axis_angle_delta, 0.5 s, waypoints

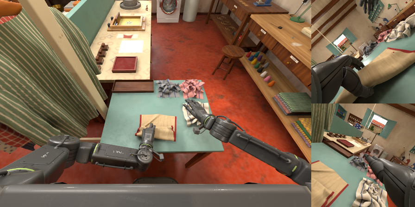R 431 -167 956, 22 29 -93, 96 8 26, 24, tips 47 87 63, 22 120 81, 4 127 89, -14 121 82, -34 104 70. L 392 18 838, 46 -6 -89, -88 11 -47, 51, tips 12 -8 104, 20 -72 105, 5 -71 105, -9 -36 47, -18 -35 43. Base. Head 0 54. Camera 125 -1 1500, 58 0 -81, 0 -100 0

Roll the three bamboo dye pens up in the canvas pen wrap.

right position: 0.0 0.0 0.0; gripper: 2.4; thumb: 0.0 0.0 0.0; index: 0.0 0.1 0.0; middle: 0.0 0.2 -0.4; ring: 0.0 0.0 0.0; little: 0.0 0.0 0.0
left position: -0.5 0.1 -0.1; rotation: -0.13 -0.99 0.00 8.3; gripper: 3.6; thumb: 0.1 -1.3 -0.1; index: -0.1 0.6 0.0; middle: 0.0 0.7 -0.1; ring: 0.0 0.0 0.0; little: 0.1 0.1 0.1
base: 0.0 0.0 0.0
head: 0.1 0.0
